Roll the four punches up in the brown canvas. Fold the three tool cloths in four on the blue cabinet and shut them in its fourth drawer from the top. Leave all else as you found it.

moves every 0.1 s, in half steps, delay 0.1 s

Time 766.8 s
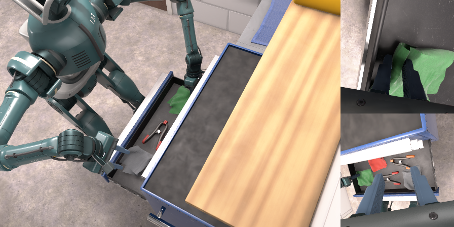C559 R436731347540590516455535418040e341702341 L487848477493595469457469415017e480737542

L496462505514500492504
L487454498518500492500
L481446495522500494500e512464493
L472440491520500495500
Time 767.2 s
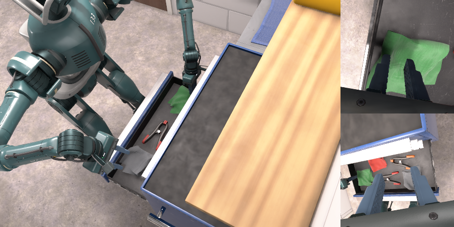C559 R436731347540590516455535418040e341702341 L485838478498598480455481413023e482730542

L465440488519500496503
L465448488515500498500
L472458488512500500500
L484478493
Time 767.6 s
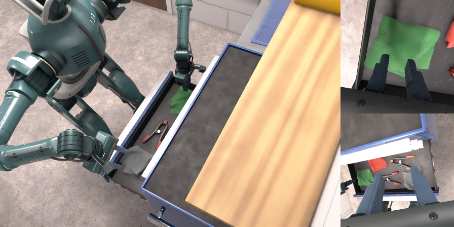C559 R436731347540590516455535418040e341702341 L478825475501600493455495411026e484725539

hold
hold
hold
L494500497502508499500
L487498494502516499500
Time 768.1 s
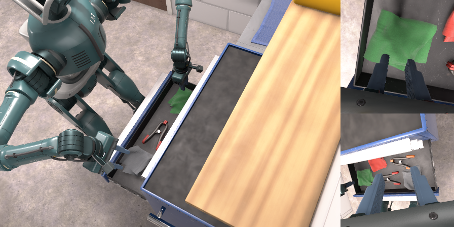C559 R436731347540590516455535418040e341702341 L477824475501600494454495411026e484725538

L482496489502524499500
L480496489502530499500e506494483
L477498488502532499500e508492477
L479498487499532498497
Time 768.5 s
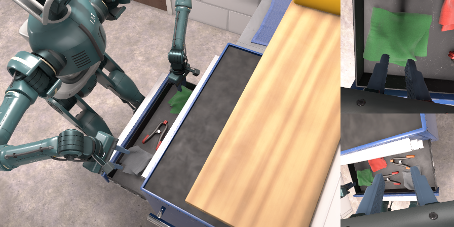C559 R436731347540590516455535418040e341702341 L473823472501600495437497422026e485724534

L479498487502532499500
L479498487502532499500
L480498489502532499500e502506487
L482500489502532499500e502506487
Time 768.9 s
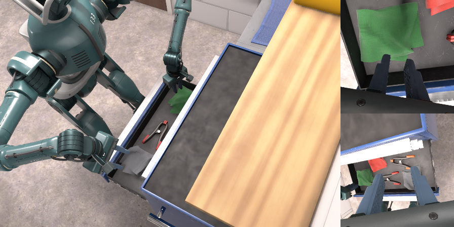C559 R436731347540590516455535418040e341702341 L468823470501600496420498440023e486725531

L482500489502532499500e504498479
L484500488502532499500e504498479
L487500489501532497497e501506490
L488500491502532499500e498516497
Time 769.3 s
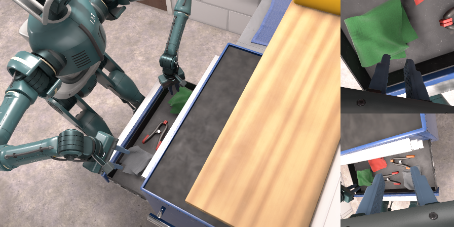C559 R436731347540590516455535418040e341702341 L465823467501600497408499462022e487725527

L488500491500532500500e499508491
L488502491500532500500
L489504490499532503500
L491504492499532503500
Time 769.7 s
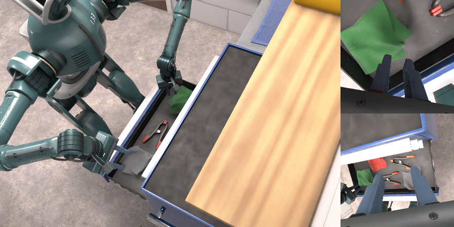C559 R436731347540590516455535418040e341702341 L462823465500600497401499486020e487726524

L491506492499530503497
L491510492499530503500
L491512492499532503500e499510491
L491512492499532503500e496520498
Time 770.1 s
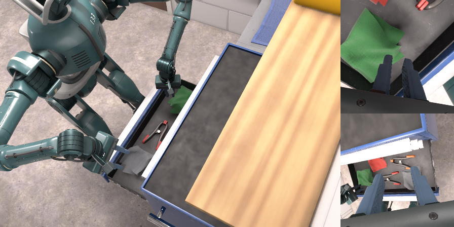C559 R436731347540590516455535418040e341702341 L460825463497600496401497510017e487727521

L492512493499532503500
L493514495499532503500
L494516494498532501500
L494514494498532501497
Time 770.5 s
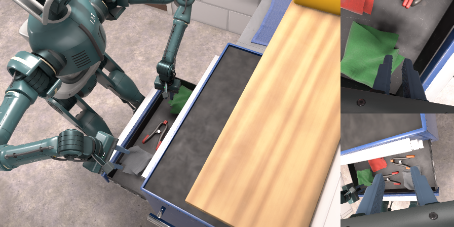C559 R436731347540590516455535418040e341702341 L458828462494600496408496538017e487729519

L497512495499524503500
L498510497499516503500e498508497
L497504499500510500500e498508501
hold
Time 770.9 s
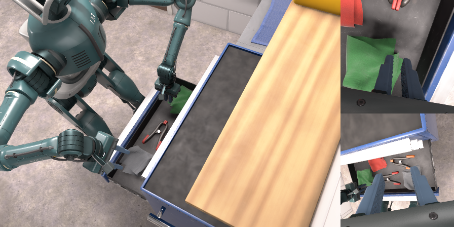C559 R436731347540590516455535418040e341702341 L457831461492600497414495550014e487731518

L500500500
hold
hold
hold
L501510495
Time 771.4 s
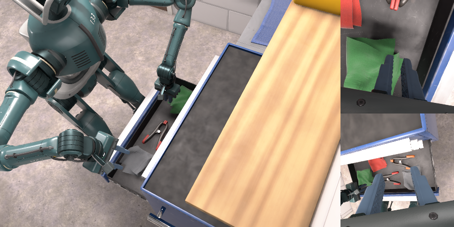C559 R436731347540590516455535418040e341702341 L457830461492600497414495551014e487731518

L502522487
L501534481499500498500
L500540477498500497500
L501542478498498497500
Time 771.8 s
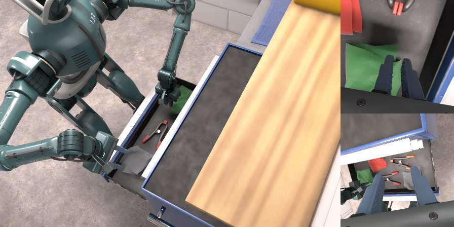C559 R436731347540590516455535418040e341702341 L457837457494600496414496551014e485736513

L502540480496498498500
L502536483496500498500
L501534486498500497500
L500532488
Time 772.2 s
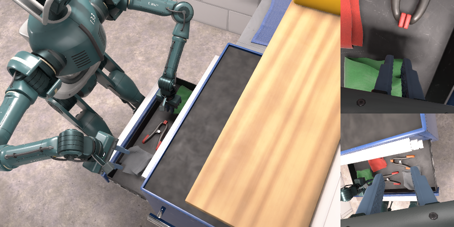C559 R436731347540590516455535418040e341702341 L457846453496600494413499550014e483742509

L502528492499500498500
L503526494
L501524495
L501518497
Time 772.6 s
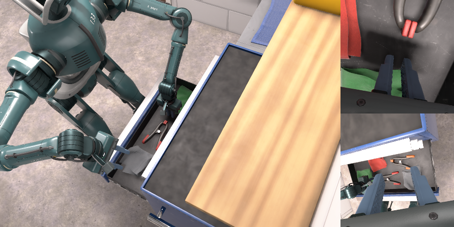C559 R436731347540590516455535418040e341702341 L458852452496600494413500550014e481746507

L499512498
L500506500
hold
hold
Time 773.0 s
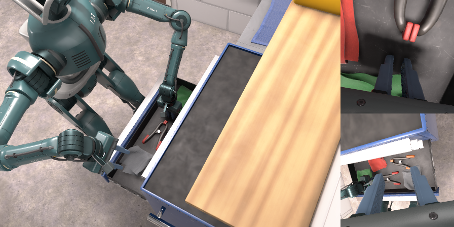C559 R436731347540590516455535418040e341702341 L458854451496600494413500550014e480747506

L500500500
L500502500
L500504500
L500506500e499500491
L500500500e500500500
hold
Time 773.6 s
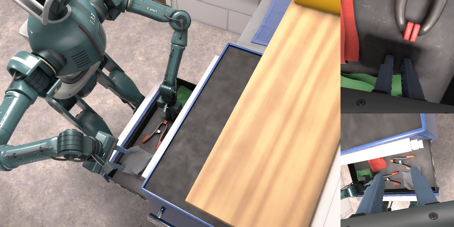C559 R436731347540590516455535418040e341702341 L458854451496600494413500550014e480747506

hold
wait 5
L500502500
L503502505
L503504510
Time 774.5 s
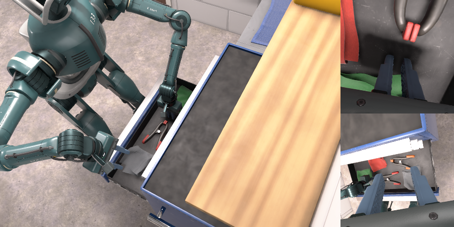C559 R436731347540590516455535418040e341702341 L458854451496600494413500550014e480747506

L504502511
L505502513
L505502513
L505502513
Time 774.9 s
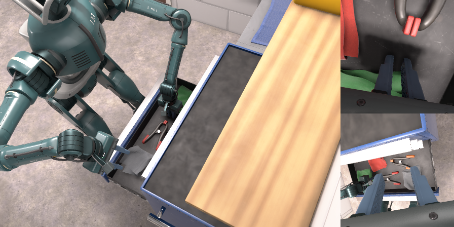C559 R436731347540590516455535418040e341702341 L459854453496600494413500550013e481747508

L505502513
L505502513
L505502513
L504502511
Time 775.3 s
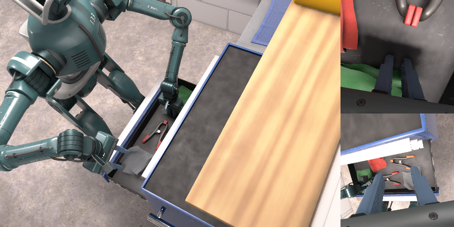C559 R436731347540590516455535418040e341702341 L459854456496600493413500550013e481746510

L505502513
L505502513
L504502511
L504502511
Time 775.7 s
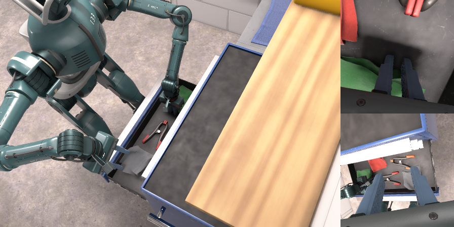C559 R436731347540590516455535418040e341702341 L460854458496600494413500550013e481746512

L504502511
L505502509
L504502507
L502502503
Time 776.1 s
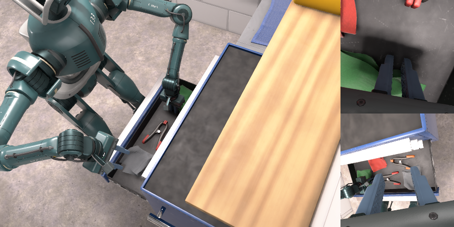C559 R436731347540590516455535418040e341702341 L461854460496600494413500550014e482745514

hold
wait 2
L498500497
L495500491
L494498485
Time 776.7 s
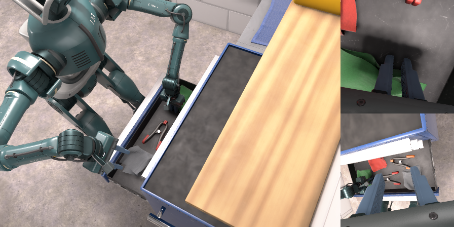C559 R436731347540590516455535418040e341702341 L461854460496600494413500550014e481746513

L494494485
L493490488
L494484490
L495472491
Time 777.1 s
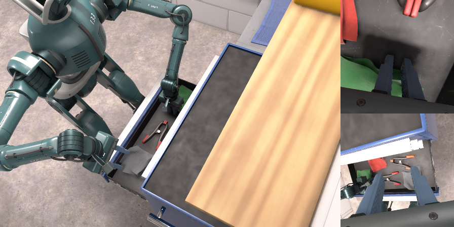C559 R436731347540590516455535418040e341702341 L459851457496600494413500550014e482745512

L494460494
L496456498502500499500
L497454502
L498452508504500502500
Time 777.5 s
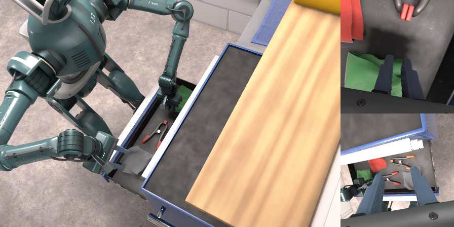C559 R436731347540590516455535418040e341702341 L459842456497600495413500550014e484740514

L500452516505500504500e513462514
L501450522505500501500
L503450526505500501500
L502458524504500502500
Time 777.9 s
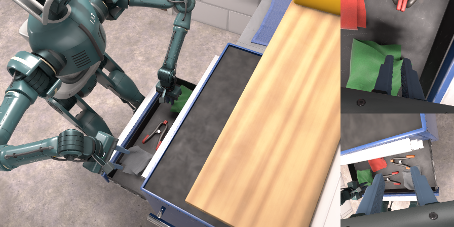C559 R436731347540590516455535418040e341702341 L459831461495600498413497550014e486732518

L504468519504500502500
L503484510
L499496503
hold
